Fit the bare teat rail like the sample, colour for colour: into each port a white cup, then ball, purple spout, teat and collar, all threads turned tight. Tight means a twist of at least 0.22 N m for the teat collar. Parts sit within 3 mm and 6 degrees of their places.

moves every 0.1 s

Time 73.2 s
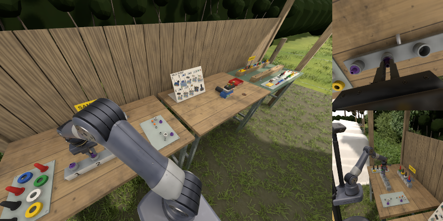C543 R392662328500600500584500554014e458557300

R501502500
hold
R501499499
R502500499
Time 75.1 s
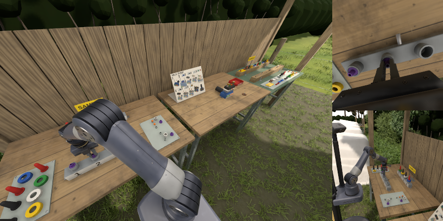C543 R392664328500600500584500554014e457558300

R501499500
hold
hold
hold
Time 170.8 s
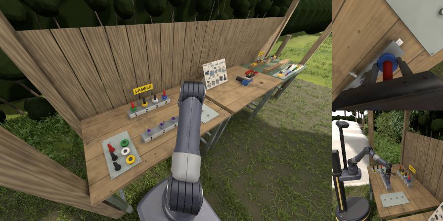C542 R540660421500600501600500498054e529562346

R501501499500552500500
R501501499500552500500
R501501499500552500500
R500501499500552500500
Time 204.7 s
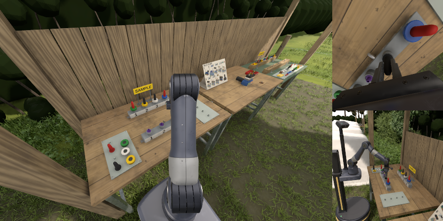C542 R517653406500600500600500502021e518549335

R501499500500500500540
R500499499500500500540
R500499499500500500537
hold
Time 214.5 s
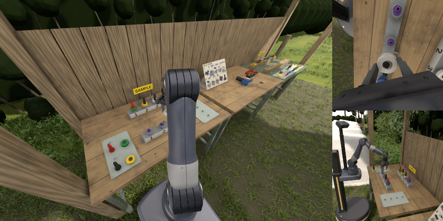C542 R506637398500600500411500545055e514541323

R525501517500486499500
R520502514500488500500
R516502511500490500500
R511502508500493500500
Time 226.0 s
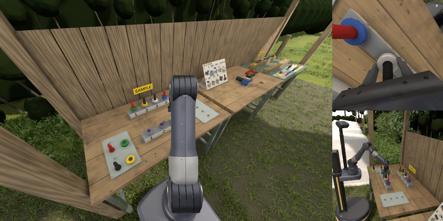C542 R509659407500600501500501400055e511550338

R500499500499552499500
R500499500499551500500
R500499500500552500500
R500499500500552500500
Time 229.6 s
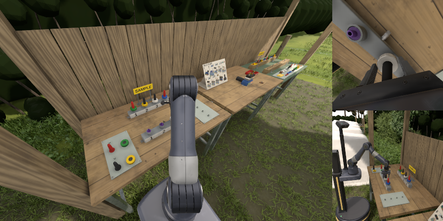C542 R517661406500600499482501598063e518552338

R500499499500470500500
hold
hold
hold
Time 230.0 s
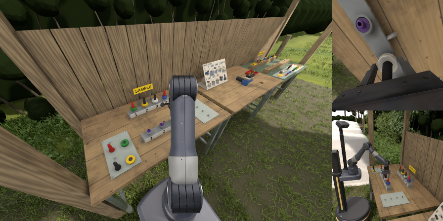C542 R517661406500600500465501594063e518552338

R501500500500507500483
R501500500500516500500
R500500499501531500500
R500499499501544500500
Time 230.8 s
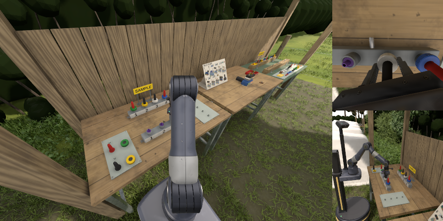C542 R517661406500600499570501571055e518552338

R500500500501552500500
R500500500501552499500
R500500500501552499500
R500500500501552499500
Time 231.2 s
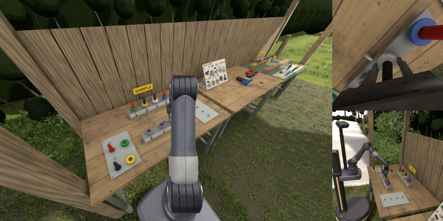C542 R509659406499600500600501501055e511550339

R500500500500551499500
R500500500500552499500
R500500500500552499500
R500500500500552499500
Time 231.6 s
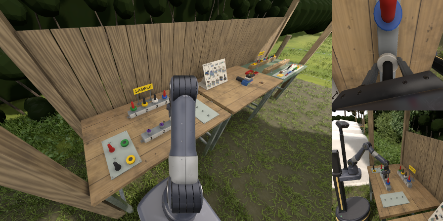C542 R509659406499600500571501430055e511550339

R500500500500552499500
R500500500500552499500
R500500500499552499500
R500500500499552499500
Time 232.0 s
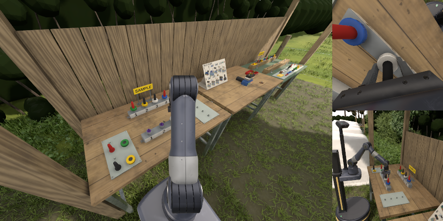C542 R509659407500600501500501400055e511550339

R500500500499552500500
R500499499499552500500
R500499499499552500500
R500499499499552500500
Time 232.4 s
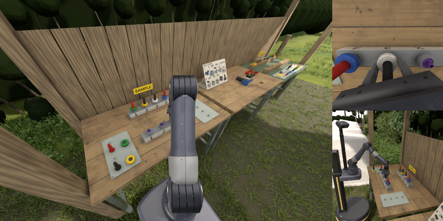C542 R517662406500600501429501430055e518552338

R500499499499551500500
R500499499500549500500
R500499499500530500500
hold
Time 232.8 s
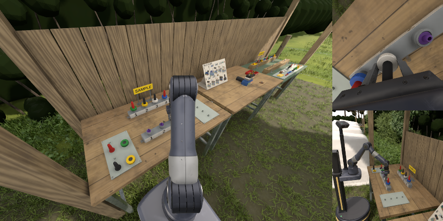C542 R517662406500600500402500478055e518552338

hold
R500499499500500500500
R500499499500499500510
R500499499500492500508
R500499499500482501500
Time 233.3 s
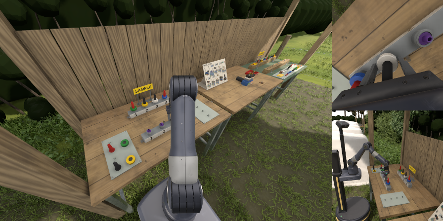C542 R517662406501600500403501474063e518552338

R500500499500467501500
R500500500500455500500
R500500500500450500500
R500499499500449500500
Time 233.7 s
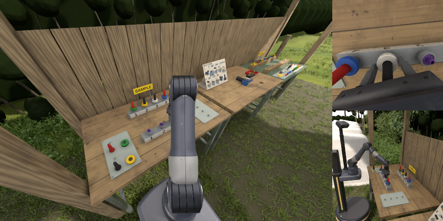C542 R517662406500600500437500423063e518553338

R501499499500449500500
R500499499500448500500
R500499499500448500500
R500499499500448500500
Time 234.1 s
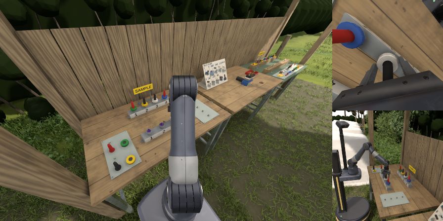C542 R517662406500600500510500401063e518552338

R501500499500449500500
R501500499500449500500
R500499499500448500500
R500499500500449500500
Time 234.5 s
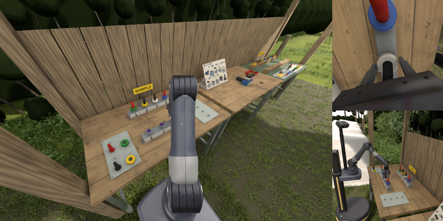C542 R517662406500600501577500436063e518552338

R500500500499449500500
R500500499499448500500
R500499499500449501500
R500499499500449501500
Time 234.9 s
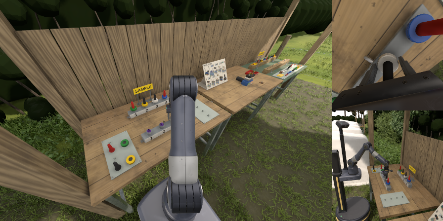C542 R517662406500600500600500509063e518552338

R500499499500448500500
R500499499500449500500
R500499499500449500500
R501500500500448500500
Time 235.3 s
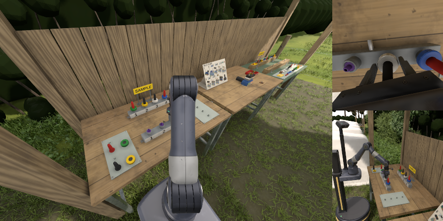C542 R517662406500600500564500577063e518552338

R500500500500448500500
R500499499500449500500
R500499499500449500500
R501499499500452500500
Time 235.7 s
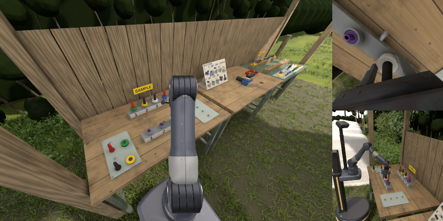C542 R517662406500600500490500600063e518553338

R500499499500471500500
R500499499500490500500
hold
hold
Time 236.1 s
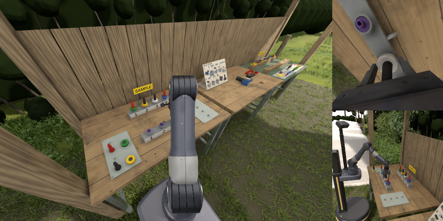C542 R517662406500600500464501593063e518553338

R501500499500507500483
R500500499500516500500
R500499499501531500500
R500499500501545500500
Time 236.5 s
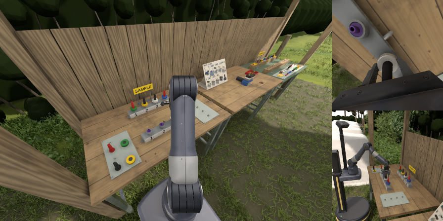C542 R517662406500600500489501599055e518553338

R500499500501551500500
R500499500501552500500
R500499500501552500500
R500499500501552500500
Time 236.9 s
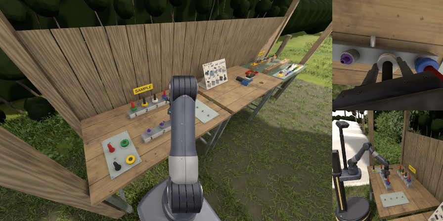C542 R517662406500600499562501578055e518553339

R500499500501551500500
R500499500501552499500
R500499500501552499500
R500499500501551499500
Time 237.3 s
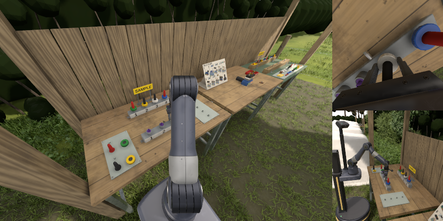C542 R517662406499600500599501511055e518553338

R500499500500551499500
R500499500500551499500
R500499500500552499500
R500499499500551499500
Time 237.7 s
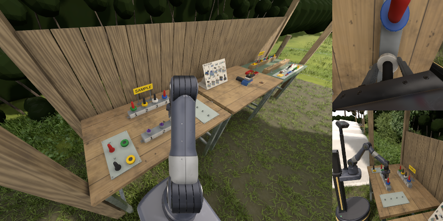C542 R509660406499600500579501439055e511550339

R500499499500552499500
R500499499499550499500
R500499500499542499500
R500499500499534499500
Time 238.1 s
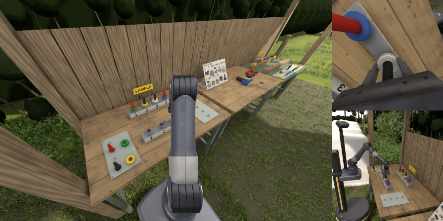C542 R517662406499600501518501402055e518552338

R500499500499531499500
R500499500499529500500
R500499500499529500500
R500499500500531500500
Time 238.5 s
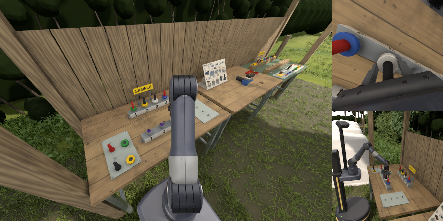C542 R517662406500600500474500403056e518553339

R500500500500532500500
R501500499500530500500
R500500499500520500500
hold
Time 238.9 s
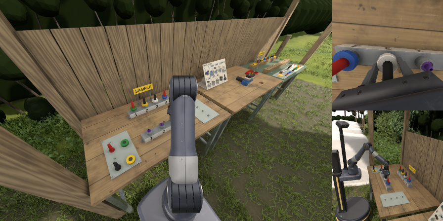C542 R517662406500600500441500419056e518553339

hold
hold
R500499499500513500500
R500499499500523500500
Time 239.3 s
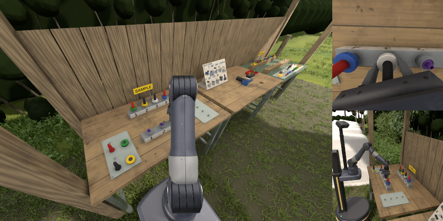C542 R517662406500600500434500424055e518553339

R500499499500517500500
hold
hold
R501499499500504500510
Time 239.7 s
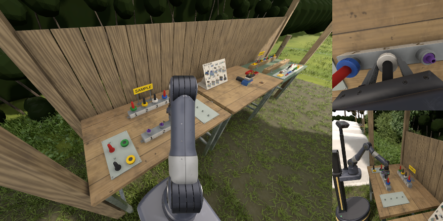C542 R517662406500600500426500433055e518553338

R501499499500504500508
hold
hold
hold
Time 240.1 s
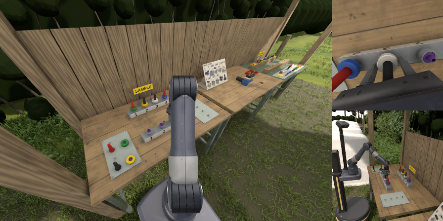C542 R517662406500600500424500435063e518553339

R500496499
R500492499
R500486499
R500480499
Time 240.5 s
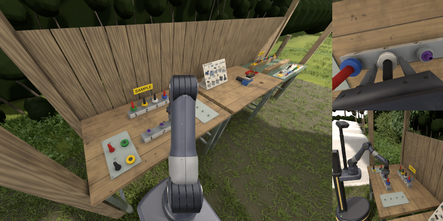C542 R517659406500600500424500435063e518551337

R500472499
R499466498
R495464494500498500500
R490464490500495500500
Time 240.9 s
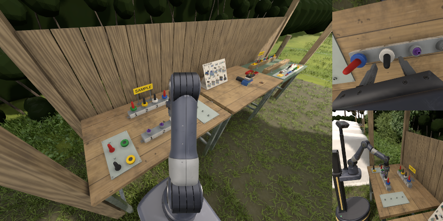C542 R516645405500600500425500434063e517546331

R485468484500493500500
R479474478500490500500
R472482471500487500500
R467489466500485500500
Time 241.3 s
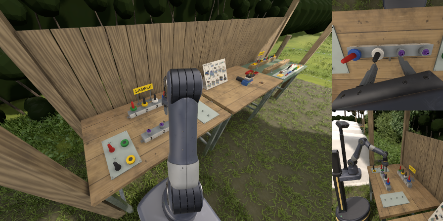C542 R507634396500600500435501424063e514539320

R464495463499484500500
R464499462499483500500
R464503463500483501500
R464506464500483501500
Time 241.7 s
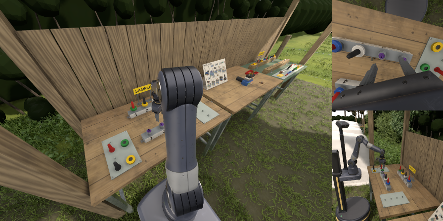C542 R491633380500600500457501410063e510534308

R464509463500483500500
R465511464500483500500
R465512464499484501500
R464512464499484501500
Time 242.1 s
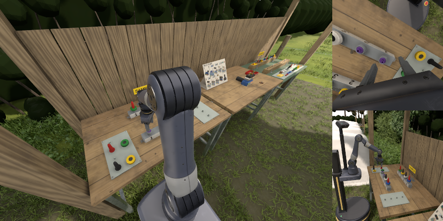C542 R467636364500600500482501402063e499530301

R465513464500484500500
R465514464500483500500
R465515465499484501500
R465515465499484501500
